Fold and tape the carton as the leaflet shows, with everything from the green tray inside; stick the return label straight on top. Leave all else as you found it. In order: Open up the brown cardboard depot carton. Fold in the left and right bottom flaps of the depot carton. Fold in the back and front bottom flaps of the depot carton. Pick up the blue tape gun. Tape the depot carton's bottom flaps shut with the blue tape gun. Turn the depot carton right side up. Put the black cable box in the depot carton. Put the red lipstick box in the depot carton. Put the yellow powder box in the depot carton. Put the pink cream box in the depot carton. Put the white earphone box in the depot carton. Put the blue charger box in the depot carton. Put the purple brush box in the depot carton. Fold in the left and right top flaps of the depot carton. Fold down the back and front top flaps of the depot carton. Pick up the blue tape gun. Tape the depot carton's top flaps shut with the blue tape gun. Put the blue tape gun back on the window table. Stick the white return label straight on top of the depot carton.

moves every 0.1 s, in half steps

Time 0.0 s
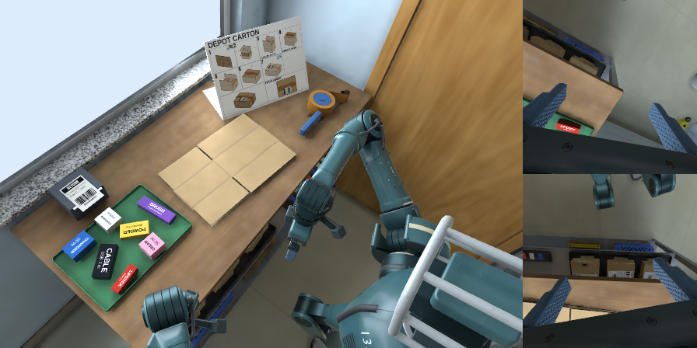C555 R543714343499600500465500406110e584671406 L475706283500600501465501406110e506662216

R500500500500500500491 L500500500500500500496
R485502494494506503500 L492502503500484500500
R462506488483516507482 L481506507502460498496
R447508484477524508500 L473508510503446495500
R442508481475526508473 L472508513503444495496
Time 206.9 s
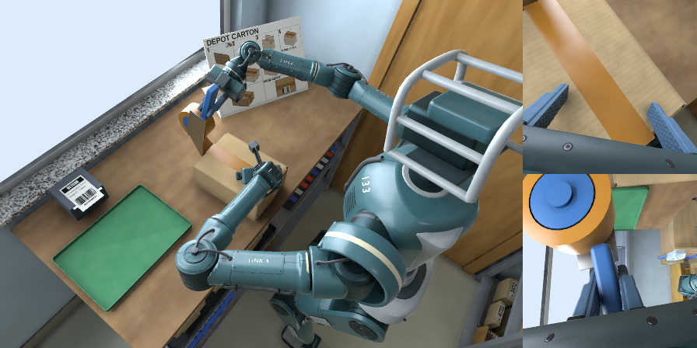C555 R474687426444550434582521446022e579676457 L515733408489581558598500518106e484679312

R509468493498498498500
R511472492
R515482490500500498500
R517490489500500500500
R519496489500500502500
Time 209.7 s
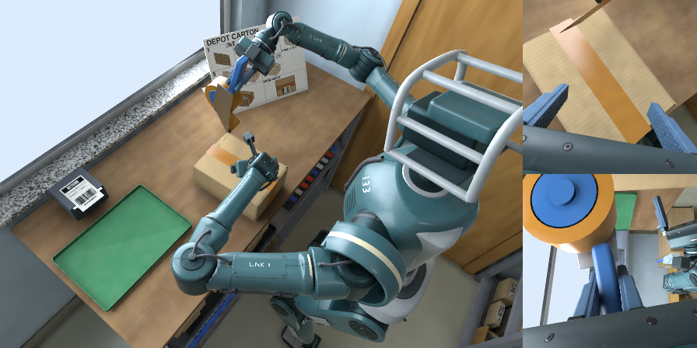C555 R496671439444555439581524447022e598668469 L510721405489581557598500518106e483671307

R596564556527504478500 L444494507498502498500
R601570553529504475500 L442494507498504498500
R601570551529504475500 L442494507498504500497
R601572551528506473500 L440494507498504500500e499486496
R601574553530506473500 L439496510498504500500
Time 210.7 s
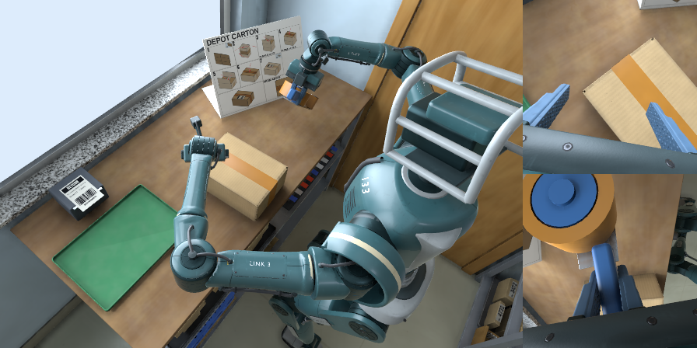C555 R548713471483598493585511448022e633669476 L474719413494584553599500511103e483669309

R589576567543508461500e518500499 L424504522496504501497
R585582564543508461500 L422508522496506501497
R580584560543508461500 L420514519498506500500
R578588557543508461500 L417520515496504501500
R569580552541508463500 L421518512496504501500
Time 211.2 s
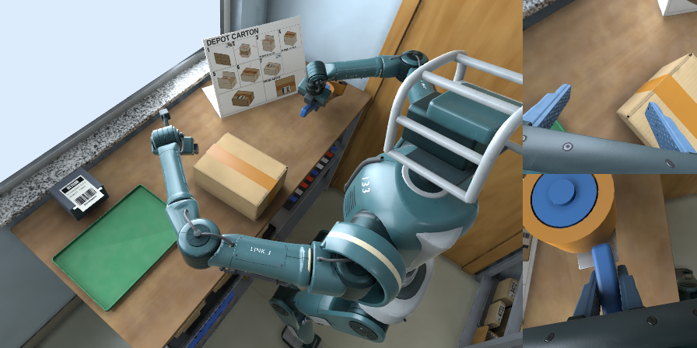C555 R571736489519593531582502443022e635672476 L452722418497586550600500506100e485673323

R543548532527504478500 L453510507
R516516510 L484504500
hold
L498500498
hold
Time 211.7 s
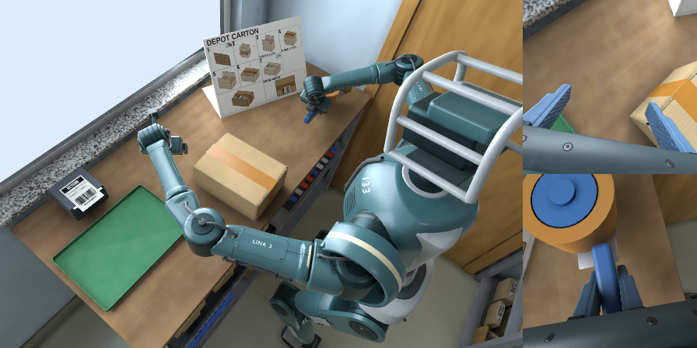C555 R576743493528587540581501442022e634675475 L445724419498587550600500504100e486674328

R500500502 L499500494502498500496
R500514500 L497496466507488493500
R500528500 L494492436512480488493
R500534500 L492492422514476486500
R500534500 L492492424516476485497
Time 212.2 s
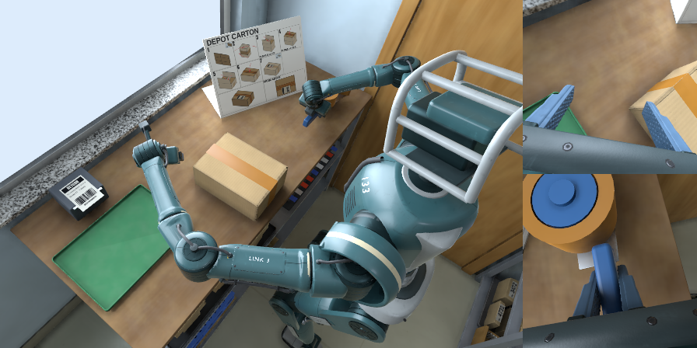C555 R576749493528587540581501442022e632677475 L444723407497583556598492517092e483675312

R502530500 L493492432514478486500
R500522500 L495494442510480488500
R500514500 L495494456509486491500
R500506500 L497496466507490493497
R500502500504500497500 L495494470507490493500
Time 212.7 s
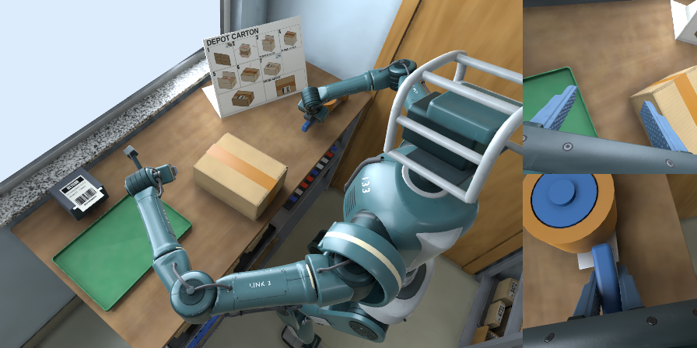C555 R576755493528587540581501442022e631680475 L443721393495577564593480532086e484676294

R500502500 L497494470505490493500
R500504498 L497496470505490495500
R500504500504500497500 L495496470505492495497
R500502500 L495496468505492493500
R500504500500500500520 L498496472505492495500
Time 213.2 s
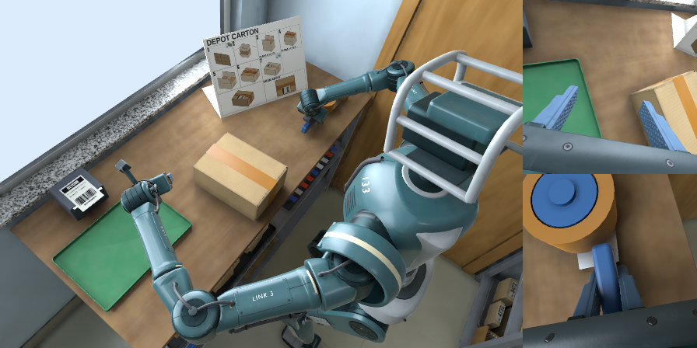C555 R576757493529587541581500442022e630680475 L442720384493574567588473539083e486676285

L500496484504494497500
L499498494
hold
R500498500502500500506 L499502494502498498495
R500480500e500486502 L496500460509488493500
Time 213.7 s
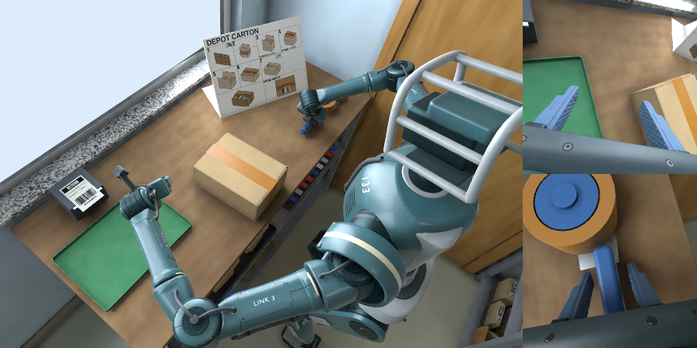C555 R576757493529587541581500442048e630681475 L442719382492572568586470542078e487676282

R500460500500500500507 L490498423514476486495
R500450498 L487496405518470483500
R500450498500500498504 L489496407519470481495
R490450500500494500500 L488496409519470481500
R477450495500486500497 L488498411518470483496
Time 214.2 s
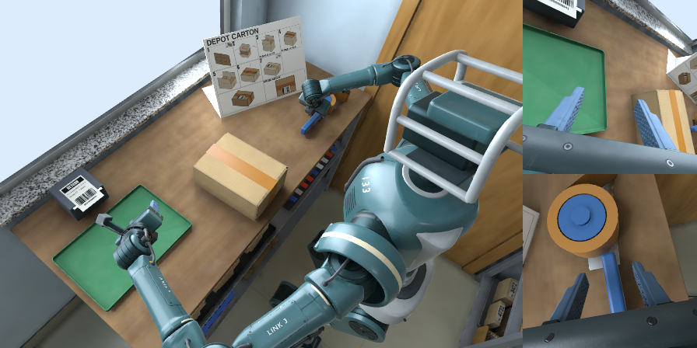C555 R575744493528587542583500444059e632675475 L439718358483562576566450556068e498675261

R450448492500468500500 L489502415516472485500
R425448487500450502494 L489502419516474485496
R412446483500442502500 L490504421516476483500
R408446482502440502497e464476500 L490504421514476484496
R406446480502440502500e466472501 L488504421514476486500
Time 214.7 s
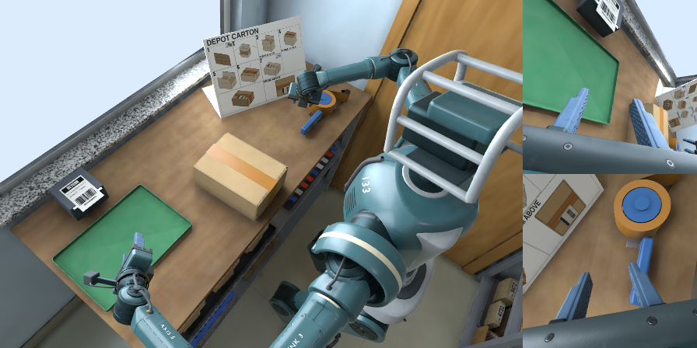C555 R555729489506586551599502486049e625670476 L436719334471554579542433561056e509669248

R408446480502440502496 L490504421516476485496
R410446480502440502500 L490504421516474485500
R409446478500440502497 L488502421514474486496
R407452476500440502500 L488504423514476486500
R407460476500438502496 L490506423516476485496
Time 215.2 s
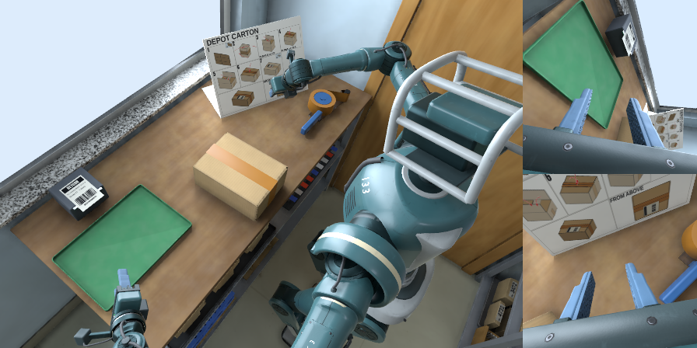C555 R530714482476585547591502542042e617664475 L433720312459547578518420558048e518664242

R409472476503438504500 L491508427514478486500
R411484475503440504497e469494493 L491508431512478488497e518500487
R411494473500438502500e464496491 L490508433512478488500
R413498471500438502496 L490510433514478488496
R413500471500438502500 L491512431512480486500
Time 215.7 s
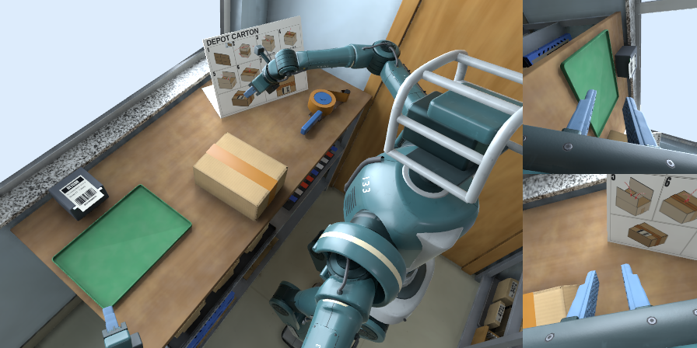C555 R505709474451583526551503586031e606663472 L431722292448543574496412547037e523663239

R414500471502440502496 L492512433512480486497
R414500471502440502500 L492512433512480488500
R416502470500438502497 L490510433512478488497
R418502470500438502500 L492512433512478488500
R425500471500444502500 L492512438510482488500
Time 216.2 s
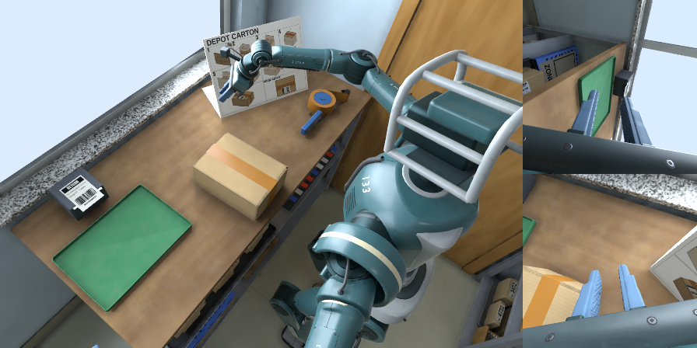C555 R481709466443582497495501600024e588668464 L428725273439541568476409533031e525663238

R455502481500464502500 L494506460507488493500
R485502492 L498502486
hold
hold
hold
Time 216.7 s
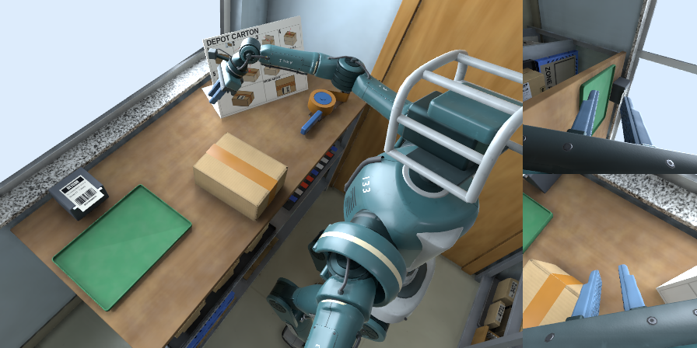C555 R475709464444582488480500598024e580669459 L428726268437541566472409529031e525663238

hold
R502500502 B499501498
B498504490
B497509479
R500500500500498500500 B496514467
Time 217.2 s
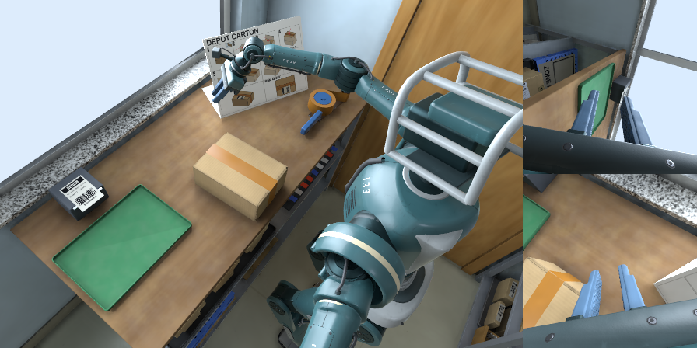C555 R479709466444582490483500599024e584669458 L425726272439541568473409530031e521663238

B495519456
R500500498500500500500 B493524447
B492527439
B492529433
B492531429
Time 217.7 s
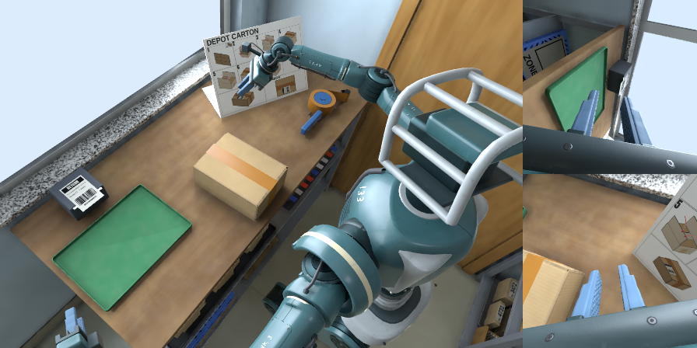C555 R501709477443582502503500600024e603669447 L408726299455541579480409535031e494663246

B492533426
B492533425
B492533425
B492532428
B492530432
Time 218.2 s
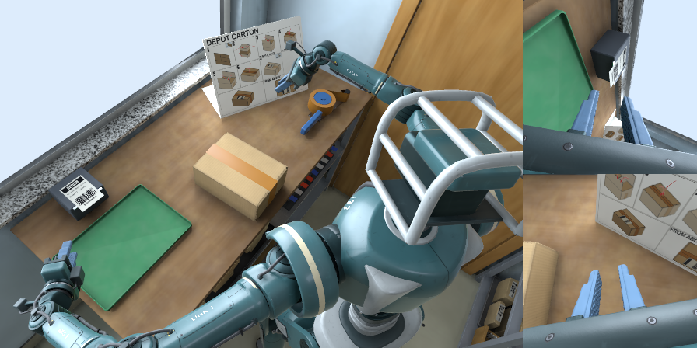C555 R535709484445582518532500595024e623669427 L394726340479541589491409540031e462663265

B493527438
B494523446
R500502502 B495519456
B496515466
B497510476
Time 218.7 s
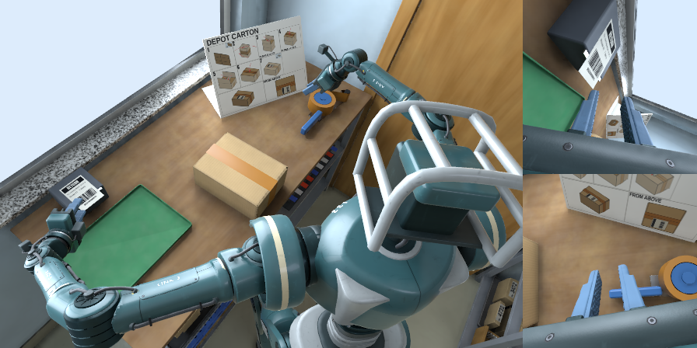C555 R558709484450582528550500587024e633669410 L392726370497541591499409541031e444663283

B498505488
hold
hold
hold
hold
